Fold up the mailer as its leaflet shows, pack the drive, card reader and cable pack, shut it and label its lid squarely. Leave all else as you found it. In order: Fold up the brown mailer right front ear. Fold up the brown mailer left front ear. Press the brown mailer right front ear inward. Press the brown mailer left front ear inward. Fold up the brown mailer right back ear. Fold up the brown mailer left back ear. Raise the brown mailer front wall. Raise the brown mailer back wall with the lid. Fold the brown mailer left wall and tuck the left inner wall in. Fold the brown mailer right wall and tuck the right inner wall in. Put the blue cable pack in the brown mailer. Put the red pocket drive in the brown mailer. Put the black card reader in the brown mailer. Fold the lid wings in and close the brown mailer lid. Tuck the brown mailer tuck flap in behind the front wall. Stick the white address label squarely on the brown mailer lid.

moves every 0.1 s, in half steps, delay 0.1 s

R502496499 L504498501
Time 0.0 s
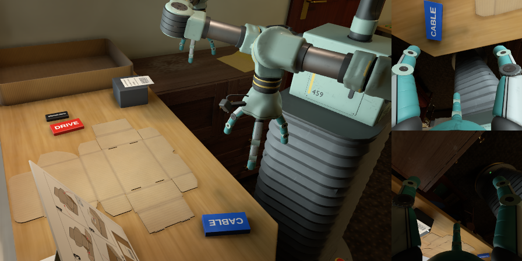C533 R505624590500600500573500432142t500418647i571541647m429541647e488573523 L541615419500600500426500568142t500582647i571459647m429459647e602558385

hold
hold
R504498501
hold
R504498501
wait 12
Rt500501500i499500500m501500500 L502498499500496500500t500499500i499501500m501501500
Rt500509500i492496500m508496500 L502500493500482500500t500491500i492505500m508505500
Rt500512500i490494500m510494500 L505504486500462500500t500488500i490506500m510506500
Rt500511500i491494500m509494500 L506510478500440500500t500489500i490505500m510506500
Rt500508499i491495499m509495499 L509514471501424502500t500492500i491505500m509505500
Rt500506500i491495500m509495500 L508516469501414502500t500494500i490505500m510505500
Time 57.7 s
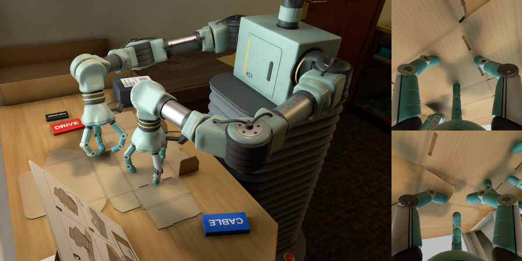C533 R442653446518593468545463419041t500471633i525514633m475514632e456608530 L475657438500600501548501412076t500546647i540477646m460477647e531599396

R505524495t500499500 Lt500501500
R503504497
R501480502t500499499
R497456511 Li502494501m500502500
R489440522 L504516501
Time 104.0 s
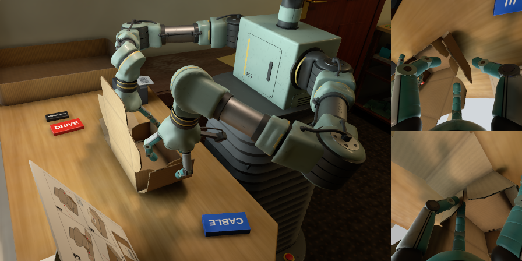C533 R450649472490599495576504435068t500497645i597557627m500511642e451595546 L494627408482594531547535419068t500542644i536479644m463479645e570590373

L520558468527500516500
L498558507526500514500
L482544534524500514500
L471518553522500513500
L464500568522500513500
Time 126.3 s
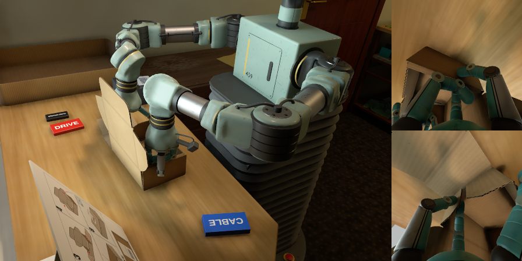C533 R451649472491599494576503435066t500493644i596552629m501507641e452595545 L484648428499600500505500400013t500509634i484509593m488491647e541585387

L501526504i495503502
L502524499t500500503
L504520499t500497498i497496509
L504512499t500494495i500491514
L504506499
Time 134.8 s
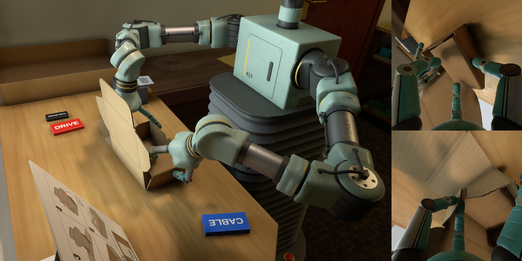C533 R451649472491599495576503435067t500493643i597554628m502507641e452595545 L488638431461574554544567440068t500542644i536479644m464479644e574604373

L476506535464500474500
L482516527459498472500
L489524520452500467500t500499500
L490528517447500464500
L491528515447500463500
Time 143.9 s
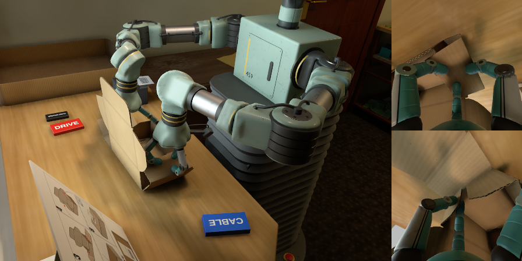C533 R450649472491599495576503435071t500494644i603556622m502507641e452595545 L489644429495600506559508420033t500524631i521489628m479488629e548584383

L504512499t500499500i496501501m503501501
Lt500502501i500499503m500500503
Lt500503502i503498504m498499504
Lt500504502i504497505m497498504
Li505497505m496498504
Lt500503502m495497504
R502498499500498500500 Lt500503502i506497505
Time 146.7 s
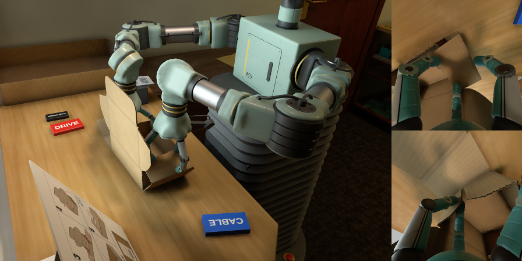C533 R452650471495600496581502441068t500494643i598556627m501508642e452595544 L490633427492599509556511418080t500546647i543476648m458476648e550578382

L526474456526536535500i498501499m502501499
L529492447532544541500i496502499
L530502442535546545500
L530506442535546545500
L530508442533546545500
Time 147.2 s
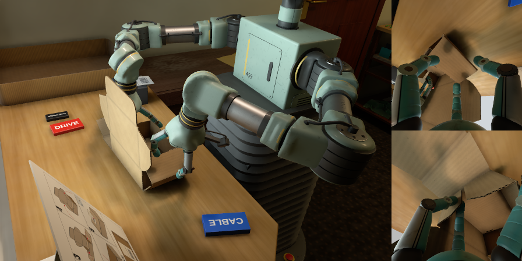C533 R452650471494600496581502441068t500494643i598556627m501508642e452595544 L494632419474591532527539412075t500545647i540477647m461477647e573587372

L527508447530542542500
L523506455526536536500
L515502471517524526500
hold
L503498495
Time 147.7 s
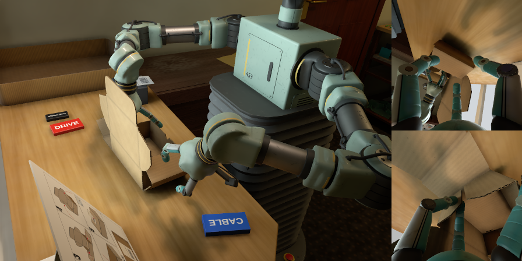C533 R452650471494600496581502441068t500494643i598556627m501508642e452595544 L498633411464577553497555417075t500545647i539477647m461477647e588595370

hold
hold
hold
Lt500490500i492505500m492496500
Lt500489500i490506503
Li482510497
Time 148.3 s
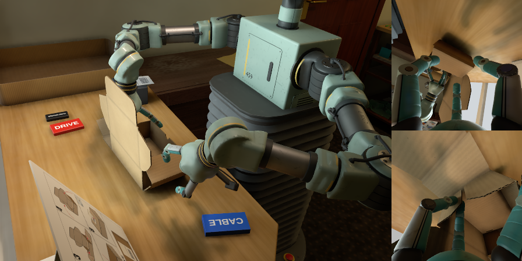C533 R452650471494600496581502441068t500494643i598556627m501508642e452595544 L498633411464577553496556417070t500538647i534480648m456475647e589595370

Li480511494
Li480511493m499499500
Li481511491
Li482510489
Li483510488
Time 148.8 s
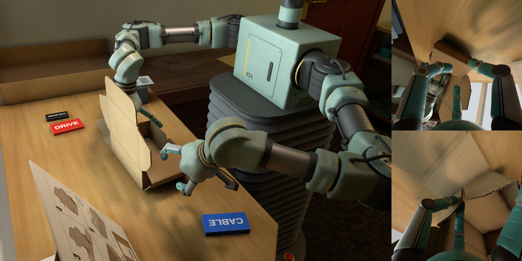C533 R452650471494600496581502441068t500494643i598556627m501508642e452595544 L498633411464577553496556417048t500534647i507496638m453473647e588595370

Li485509486
Li486508485
Li487508484
Li489507483
Li492505485
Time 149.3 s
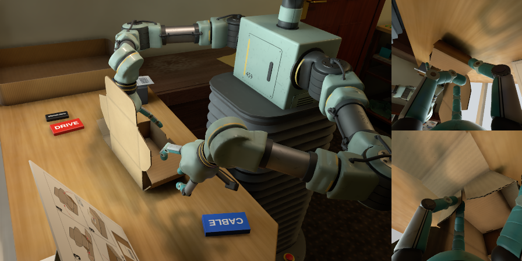C533 R452650471494600496581502441068t500494643i598556627m501508642e452595544 L498633411464577553496556417053t500534647i487507619m453473647e588595370

Li495503488
Li498501490
Lt500495497i500500492
Lt500496497i500499492
L499496504i501499493
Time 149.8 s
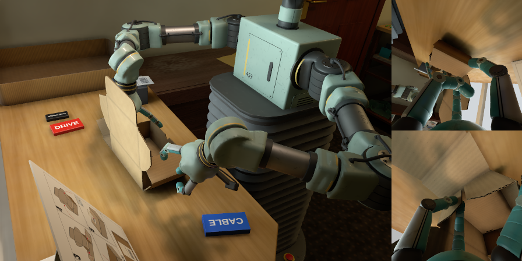C533 R452650471494600496581502441068t500494643i598556627m501508642e452595544 L498633411464577553496556417056t500532646i482511601m453473647e588595370

Lt500498497
Lt500497497
Lt500497497
L501498502t500496497
Lt500497497
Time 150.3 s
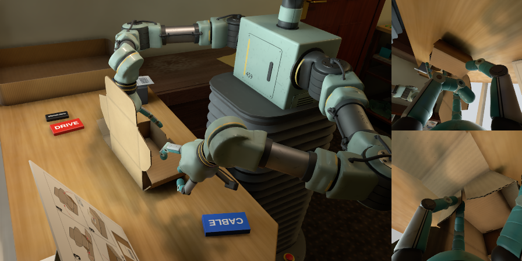C533 R452650471494600496581502441068t500494643i598556627m501508642e452595544 L498633411464577553496555417051t500526640i482510595m453473647e588595370

Lt500498498
L501512504505500505500
L503534503517500510500
L499562511527498518500
L494582522538496525500
L483578538536496526500
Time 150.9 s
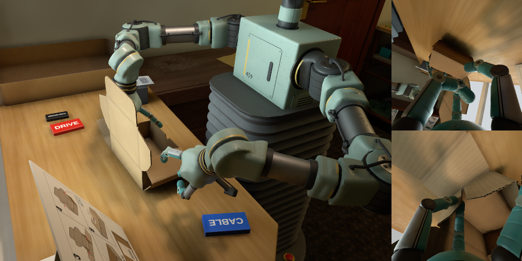C533 R452650471494600496581502441068t500494643i598556627m501508642e452595544 L497639412460569560492563422050t500524639i482510595m453473647e592602371

L472556549528496519500
L466524552513498511500e473530507
L469494548503498503500
L476478542493500496500
L479470537485500490500
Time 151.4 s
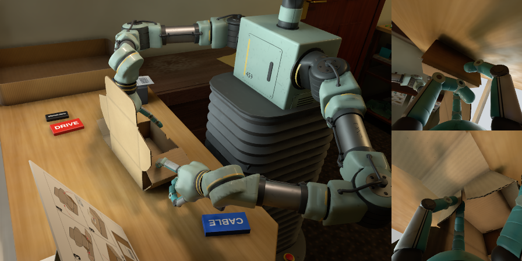C533 R452650471495600496581502441068t500494643i598556627m501508642e452595544 L492647421452556568487572432050t500524639i482510595m453473647e589609372

L477470537477500485500
L475474540474500482500t500499499
L473480540472500481500t500499497
L472486543470500479500t500501497
L477494537465500476500t500502497
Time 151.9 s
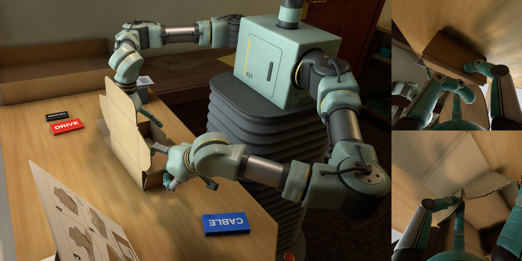C533 R452650471494600496581502441068t500494643i598556627m501508642e452595544 L487643427459570559494562422050t500524637i482510595m453473647e576601372

L482504527457500472500t500501497
L488512518452500469500t500499496
L493516512447500464500t500495496
L496514507445498463500t500491495
L497510505445498463500t500489494
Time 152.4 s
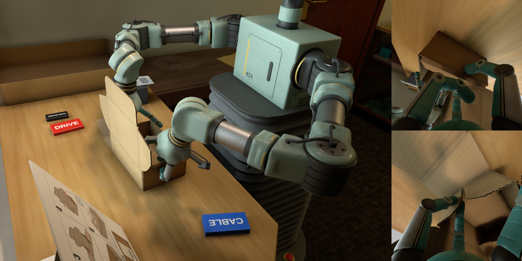C533 R452650471494600496581502441068t500494643i598556627m501508642e452595544 L484645431476591535504537407050t500524632i482510595m453473647e558589377

L501506502447500464500t500489495
L502504501452500467500t500492498
L502502501462500473500t500496501
L502500501475500484500t500502505
Lt500509507m500501500
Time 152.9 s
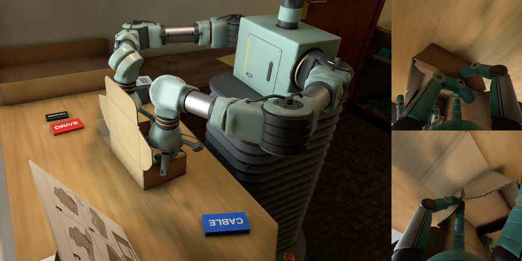C533 R452650471495600496581502441068t500494643i598555627m501508642e452595544 L485647430498600504509504401044t500515630i482510595m453473647e542578387

Lt500515508
Lt500518506
Lt500514502m500501500
Lt500500501
Lt500492500
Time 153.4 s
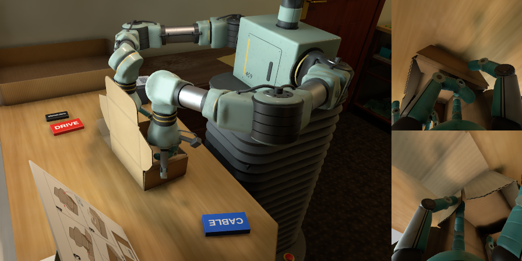C533 R452650471495600496581502441068t500494643i598555627m501508642e452595544 L485647430499600500509500400057t500535639i482510595m453473647e541577388

Lt500490500
L504500499m501500500
Lt500497499
hold
Lt500499500m501500500
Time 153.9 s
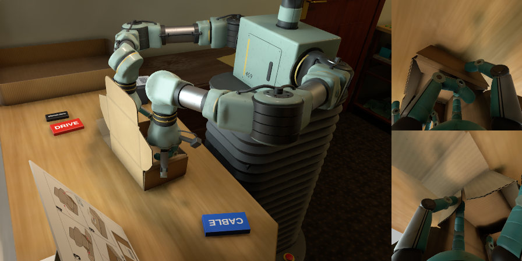C533 R452650471495600496581502441068t500494643i598555627m501508642e452595544 L485647430499600500509500400051t500525639i482510595m453473647e541577388

Lm502500500
hold
Lm503501501
Lt500488500m500500501
Lt500487499m517510500
hold
Lt500490497
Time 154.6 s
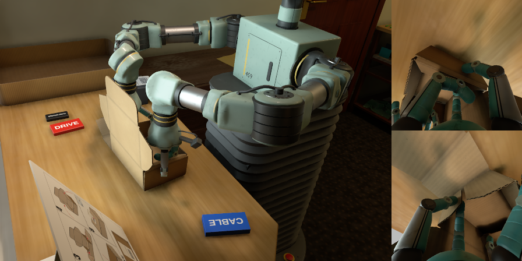C533 R452650471495600496581502441068t500494643i598555627m501508642e452595544 L485647430499600500509500400040t500515639i482510595m459476647e541577388

Lt500488493m509506500
Lt500488492m507504499
Lt500491493
Lm504503499
Lt500495494i500501501
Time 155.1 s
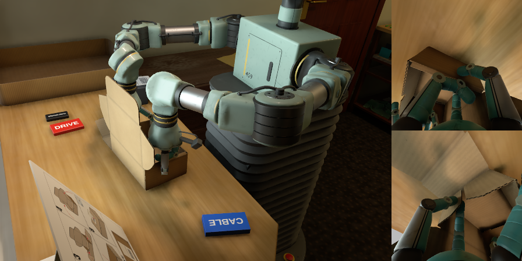C533 R452650471495600496581502442068t500494643i598554627m501508642e452595544 L486647429500600500509500400027t500509637i482510594m470482647e541577388

hold
hold
hold
hold
Lt500502505i500498502m511507501
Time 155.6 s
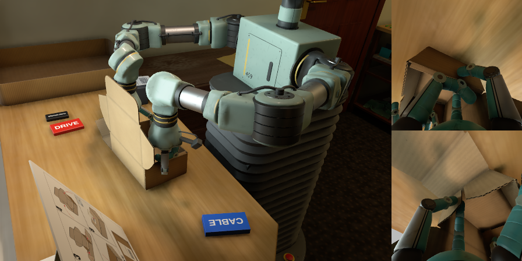C533 R452650471495600496581502442068t500494643i598554627m501508642e452595544 L486647429500600500509500400028t500510635i482511594m471482647e541577388

Li500497503m509506502
hold
Lt500499500i500499501
Lt500496496i500501499
Lt500497496
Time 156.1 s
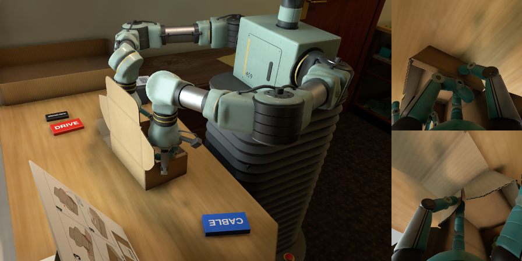C533 R452650471495600496581502441068t500494643i598555627m501508642e452595544 L485647430500600500509500400024t500512640i482509596m476487650e541577388

Lt500498496
hold
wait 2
Lt500498502i500501500m508504497
Lt500495500m515508496
Lt500493498m515508496
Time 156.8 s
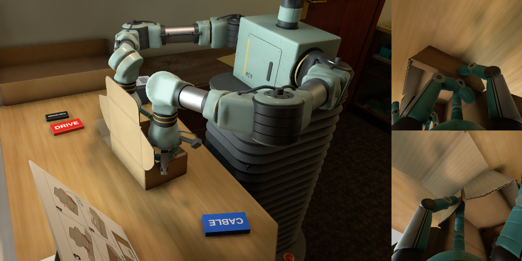C533 R452650471495600496581502441068t500494643i598555627m501508642e452595544 L485647430499600500509500400023t500513639i482510595m478488649e541577388

Lt500491495
Lt500492494
Lt500494495
Lt500496495
hold
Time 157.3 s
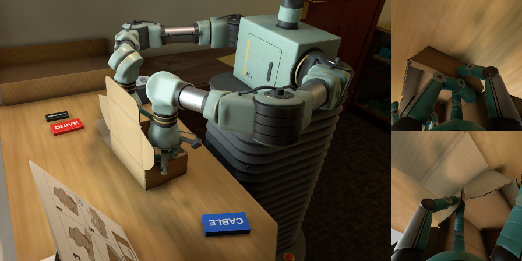C533 R452650471495600496581502442068t500494643i598555627m501508642e452595544 L485647430499600500509500400016t500510638i482511595m486491648e541577388

hold
hold
Lt500501503i500499500m508505498
Lt500499502m518511489
Lt500498500
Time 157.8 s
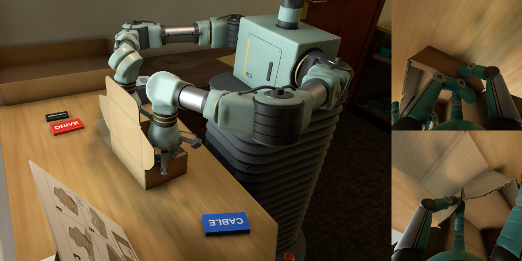C533 R452650471495600496581502441068t500494643i598555627m501508642e452595544 L485647430499600500509500400015t500512639i482510595m488493648e541577388

Lt500495497
Lt500494494
Lm514509490
Lt500493494
hold
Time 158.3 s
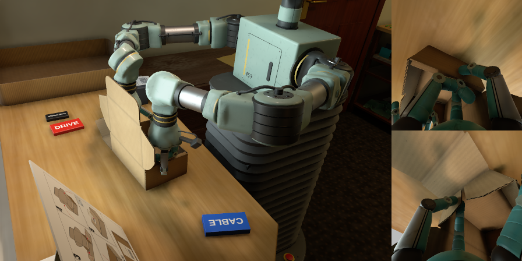C533 R452650471495600496581502441068t500494643i598555627m501508642e452595544 L485647430499600500509500400014t500512638i482510595m490494646e541577388

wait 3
L501496502
hold
hold
L502500501
L502504501
L502510501
L502514501
L501518502t500497501i501501501
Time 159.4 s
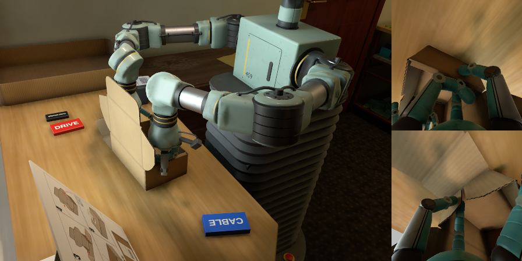C533 R452650471494600496581502441068t500494643i598555627m501508642e452595544 L485648430499600500509500400014t500512637i482510594m491494646e541578388

L501522504t500494500i501501502
L501526502t500492498i501501504
L502526501t500488494i501501507
Lt500486491i502500511
L502524501t500485490i503499512
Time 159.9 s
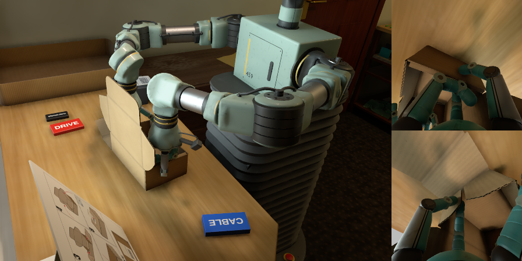C533 R452650471494600496581502441068t500494643i598555627m501508642e452595544 L485649430498600499509500400014t500513639i481512592m492494645e541578388

L502518501
L503510503501502496500
hold
hold
hold
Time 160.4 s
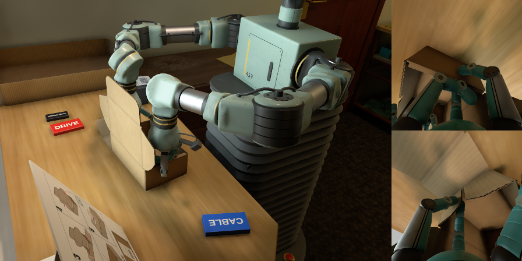C533 R452650471495600496581502441068t500494643i598555627m501508642e452595544 L485649429499600500509500400014t500512638i481512593m492493645e541578388

L503514505
L502518506
L502520506
L502522506
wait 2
L503522505
hold
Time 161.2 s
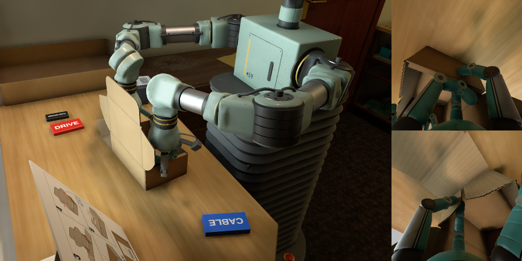C533 R452650471494600496581502441068t500494643i598555627m501508642e452595544 L485649429499600499509500400014t500512638i481512593m492493645e541578388

hold
hold
Lt500511504i503498503m491496499
Lt500514502i504497504m490497499
Lt500515501i504496507m489498499
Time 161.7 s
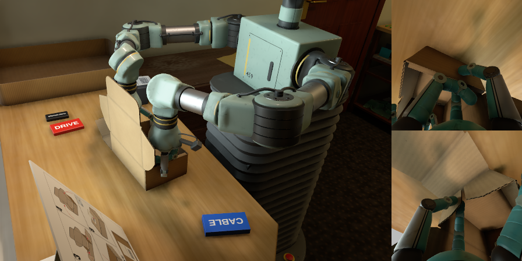C533 R452650471494600496581502441068t500494643i598555627m501508642e452595544 L485649430499600500509500400017t500514638i481512590m490492644e540579388

L502516501t500507500i504495515m489495501
Lt500497501i504493518m496497502
Lt500493501i504492518m500498502
Li503491518m503500502
Lt500496501i504490518
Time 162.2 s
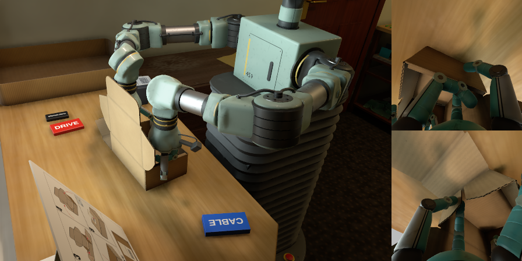C533 R452650471494600496581502441068t500494643i598555627m501508642e452595544 L485650430499600500509500400028t500520640i482511589m480488646e541579388

Lm502501500
L502518506
Li505492517
Lt500501500i506494517
Li506495517
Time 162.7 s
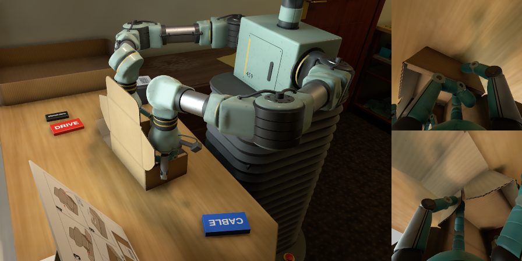C533 R452650471494600496581502441068t500494643i598555627m501508642e452595544 L485649429499600501509501400024t500518641i482510590m482489646e541579387

Li507496517
Lt500509500m489494500
Lt500518501m485492501
Lt500518501i506494517m485492501
Lt500514500i505493517m484491500
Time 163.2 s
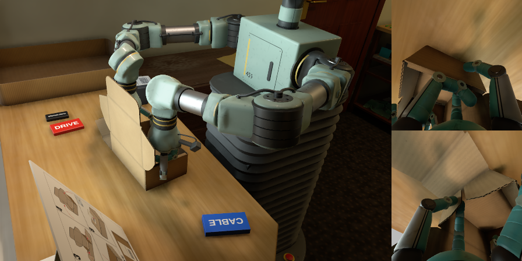C533 R452650471494600496581502441068t500494643i598555627m501508642e452595544 L485649430499600500509500400040t500530642i483511590m472483647e541579388

Lt500506500i505492517m488493500
Li504491517
Li504491517
Li504490517
Lt500499499i504491517m499500500
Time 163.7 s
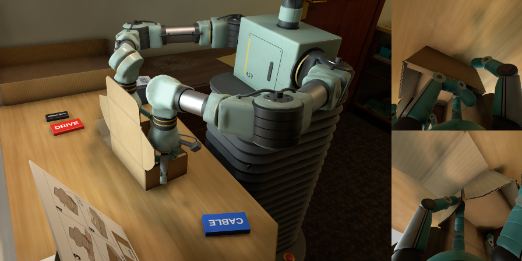C533 R452650471494600496581502441068t500494643i598555627m501508642e452595544 L485649429499600500509500400056t500540642i482510591m458476647e541579388

hold
Lt500498499i505492517
Lt500499499i505493517
Lt500499499i505494517
Li506495517
Li506496517
L503516505
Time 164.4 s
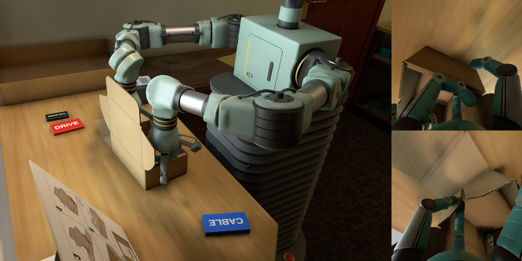C533 R452650471494600496581502441068t500494643i598555627m501508642e452595544 L485649430499600501509501400055t500537640i482510591m458476647e541579388

L503508505
L505498503i505494517
L505486505
L505476505i504493516
L505464505i503494514
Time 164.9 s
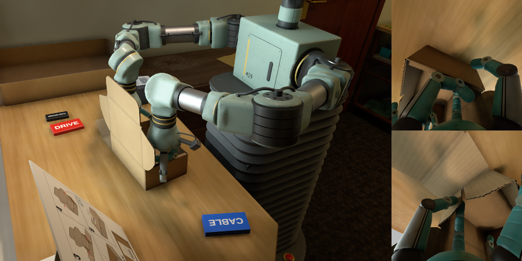C533 R452650471495600496581502441068t500494643i598555627m501508641e452595544 L485647430500600500509500400053t500537640i484508601m458476647e541577388

L503454503i499498505
L502440501i497503493
L502428499i497505488
L502418499i498505489
L502416501
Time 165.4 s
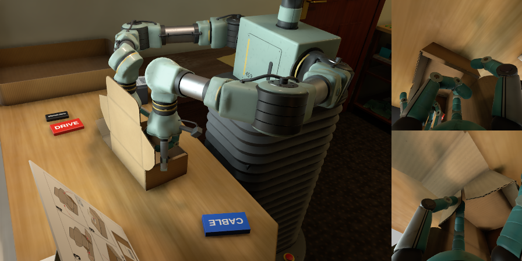C533 R452650471495600496581502441068t500494643i598555627m501508641e452595544 L485636430500600500509500400054t500538640i483509598m458476647e542570389

L502436501
hold
hold
hold
hold
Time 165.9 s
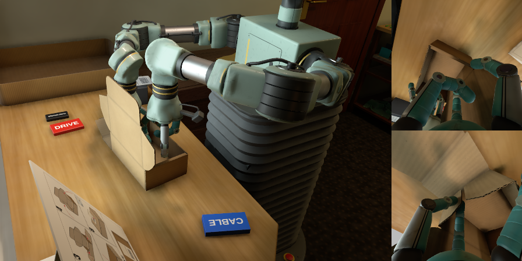C533 R452650471495600496581502441068t500494643i598555627m501508641e452595544 L485628430500600500509500400055t500537640i482511596m458476647e543566389

hold
L502500499500494500500t500491492i521488526m507504495
L504502499500490500500i541476537m510506491
L503508497502484501500m510506490
L505510497502480501500m511506490
L505512497502478501500m509505494
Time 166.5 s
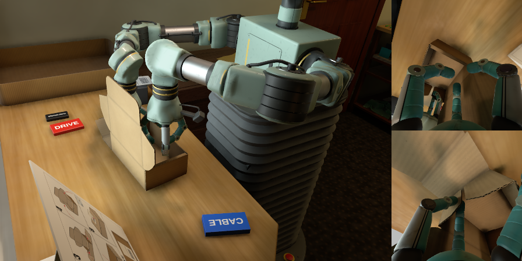C533 R452650471495600496581502441068t500494643i598555627m501508641e452595544 L485629430500600501516501401041t500529632i519489632m470483636e543567389

L505512497502478501500m504502496
L505512497502478501500t500504501m502501498
L505512497502478501500t500499500m501501499
L506514498504478501500
L506514498504478501500m501501500
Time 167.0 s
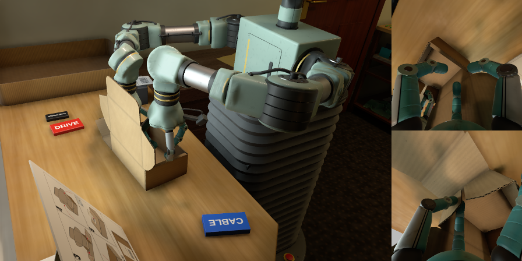C533 R452650471495600496581502441068t500494643i598555627m501508641e452595544 L486632429499600502531503405040t500529633i523487633m475486632e544570387

L505514497504478501500
L505512497502476501500e505510495
L505512497502476501500
L505512497502476501500
L505512497502478501500
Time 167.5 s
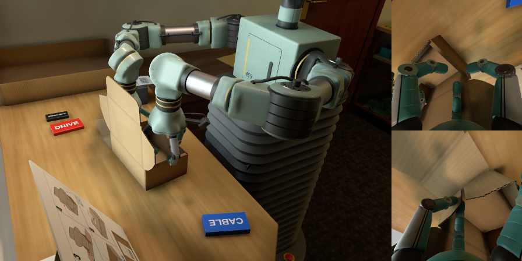C533 R452650471495600496581502441068t500494643i598555627m501508641e452595544 L487635428498600504545505411039t500528632i523487633m476486632e546572385

L505512497502478501500
L503510497502480501500
L503508497502482501500
hold
hold
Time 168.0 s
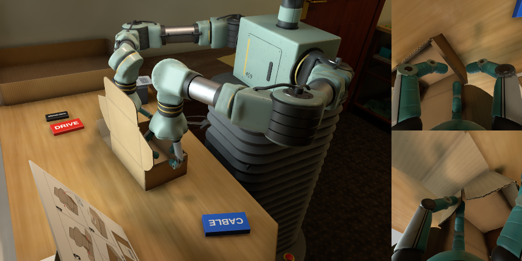C533 R452650471494600496581502441068t500494643i597555627m501508641e452595544 L487638428496600505556507418039t500528632i523487633m476486632e547575384

L502500501
hold
Lm500500501
hold
Rt500489506i501500500m492505504
Rt500481502m490506500
Rt500486499m491505500 Lm500500499
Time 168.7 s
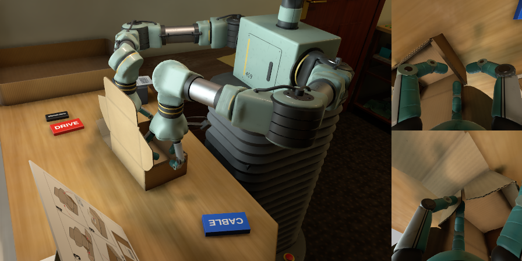C533 R452650471494600496581502441077t500486646i600557625m497510643e452595544 L487638428496600506557507418039t500528632i523487633m476486633e547575384

Rt500485499i497499503m491505499
Rt500482501i497500502m487508503
Rt500486503
Ri497499502
Rt500500501m496502501
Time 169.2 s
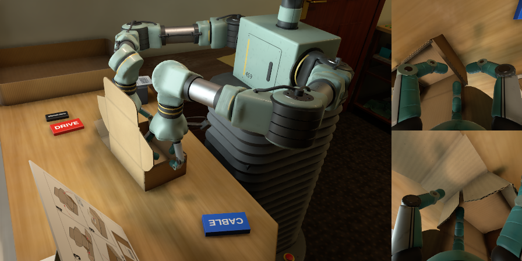C533 R452650471494600496581502441100t500464647i597556627m482519645e452595544 L487638428496600506557507418038t500528632i523487633m476486632e547575384

Rt500505500i500499500m497498501
Rt500506500i502501499m497497502
Ri502501498m498497501
hold
hold
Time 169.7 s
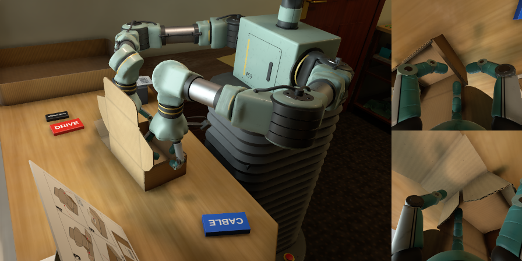C533 R452650471494600496581502441097t500470647i597556628m479516646e452595544 L487638428496600506557507418038t500528632i523487633m476486632e547575384

R503494503i503502497
R505488505
R507474504
R508456506t500501500i503501497m499499501
R510436506t500502500m499498501
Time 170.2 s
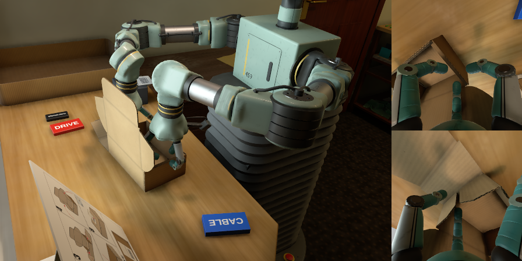C533 R452647472494600496581503441097t500470647i598557627m479516646e452593544 L487638428496600506557507418038t500528632i523487633m476486632e547575384

R508420506t500503500i501500499
R507412504i499500500m499498500
R505414503
R505436503
R502462501
